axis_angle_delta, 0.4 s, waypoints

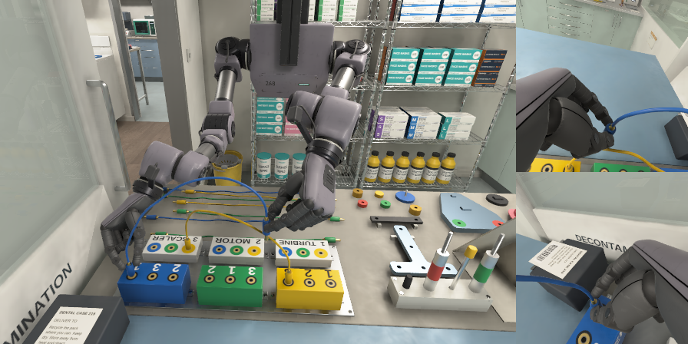R 807 -257 94, 60 38 -70, 39 -91 -16, 3, tips 12 33 125, 21 57 126, 5 45 63, -12 43 56, -28 40 51. L 797 26 220, 19 -68 -71, -91 -39 13, 1, tips 13 -35 125, 21 -56 126, 5 -45 62, -12 -43 56, -28 -40 51. Base. Camera 1192 64 537, -87 -13 -48, -16 99 1

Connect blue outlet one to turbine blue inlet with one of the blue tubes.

right position: 0.1 0.0 1.0; rotation: -0.78 -0.63 0.00 0.7; gripper: 1.1; thumb: 0.2 -0.6 -0.1; index: 0.1 0.7 -0.1; middle: 0.0 0.0 0.6; ring: 0.0 -0.1 0.5; little: 0.0 -0.1 0.4
left position: 0.1 0.0 0.0; rotation: 0.60 0.23 0.77 0.7; gripper: 0.0; thumb: 0.4 -1.2 -0.3; index: -0.1 1.1 -0.4; middle: 0.0 0.0 0.1; ring: 0.0 0.1 0.0; little: 0.0 0.0 0.0
base: -0.1 0.0 0.0
